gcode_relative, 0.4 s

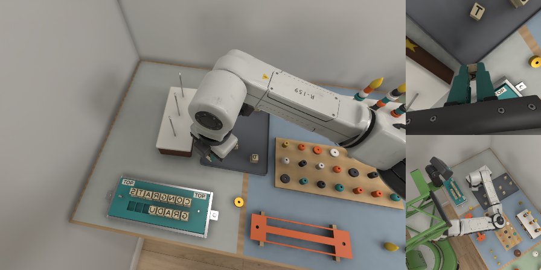R 680 218 877, 0 0 -100, -53 -85 0, 15. Base. Head 11 64. Camera 503 207 1350, 43 8 -90, 19 -98 0

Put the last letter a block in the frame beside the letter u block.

G91 G1 X-36.2 Y32.5 Z28.2 A0.1 B0.3 C27.1 S7.9
